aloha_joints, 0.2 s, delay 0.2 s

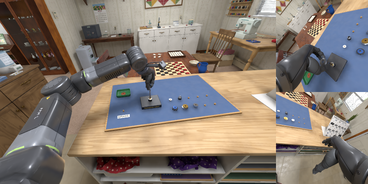R joints 9 130 28 120 111 -62 47, 429 -265 299, 0 0 -100, 100 0 0, 96, tips 15 -12 123, 21 106 124, 4 106 125, -13 107 122, -28 104 102. L joints 100 52 -78 93 64 -78 49, 621 288 146, 0 0 -100, -99 -12 0, 24, tips 15 -27 124, 23 -66 126, 6 -68 125, -10 -42 56, -22 -42 51. Torso joints 191. Base. Head 31 29. Camera 160 53 492, 66 46 -60, 52 -85 -8
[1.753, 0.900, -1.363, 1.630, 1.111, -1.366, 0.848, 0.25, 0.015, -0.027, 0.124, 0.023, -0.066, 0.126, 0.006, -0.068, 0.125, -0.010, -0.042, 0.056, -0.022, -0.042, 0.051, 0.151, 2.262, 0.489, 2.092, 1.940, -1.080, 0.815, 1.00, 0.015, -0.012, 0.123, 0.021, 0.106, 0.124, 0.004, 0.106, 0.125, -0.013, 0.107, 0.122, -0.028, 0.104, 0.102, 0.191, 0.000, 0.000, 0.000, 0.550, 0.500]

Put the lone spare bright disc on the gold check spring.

[1.734, 0.898, -1.367, 1.634, 1.092, -1.349, 0.862, 0.10, 0.015, -0.038, 0.121, 0.023, -0.060, 0.124, 0.006, -0.062, 0.124, -0.011, -0.042, 0.057, -0.021, -0.041, 0.052, 0.152, 2.262, 0.489, 2.092, 1.941, -1.080, 0.815, 1.00, 0.015, -0.012, 0.123, 0.021, 0.106, 0.124, 0.004, 0.106, 0.125, -0.013, 0.107, 0.122, -0.028, 0.104, 0.102, 0.191, 0.000, 0.000, 0.000, 0.549, 0.500]
